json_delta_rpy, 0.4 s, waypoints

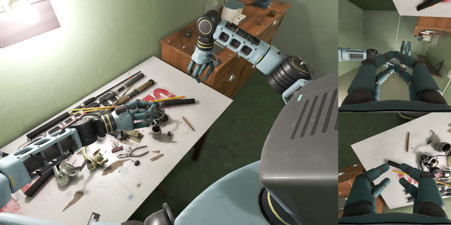R 574 -166 229, -4 -1 -100, -17 98 0, 20, tips 19 -18 131, 19 18 131, -19 18 131, -19 -18 131. L 446 87 253, 18 -97 -15, 97 20 -12, 0, tips 19 3 130, 19 -7 131, -19 -6 130, -19 4 131. Camera 60 190 734, 58 -25 -78, -36 -93 3

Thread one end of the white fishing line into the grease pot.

{"right": {"position": {"x": 0.2, "y": -0.1, "z": -0.1}, "thumb": {"thumb_x": 0.0, "thumb_y": 0.7, "thumb_z": 0.1}, "index": {"index_x": 0.0, "index_y": 0.5, "index_z": 0.0}, "middle": {"middle_x": 0.0, "middle_y": -0.3, "middle_z": -0.1}, "ring": {"ring_x": 0.0, "ring_y": 0.3, "ring_z": -0.1}}, "left": {"position": {"x": 38.9, "y": 6.8, "z": -1.6}, "rotation": {"roll": -2.5, "pitch": 14.9, "yaw": 12.3}, "thumb": {"thumb_x": 0.0, "thumb_y": -21.8, "thumb_z": -14.2}, "index": {"index_x": 0.0, "index_y": 31.6, "index_z": -22.7}, "middle": {"middle_x": 0.0, "middle_y": 31.0, "middle_z": -22.2}, "ring": {"ring_x": 0.0, "ring_y": -31.4, "ring_z": -23.2}}}
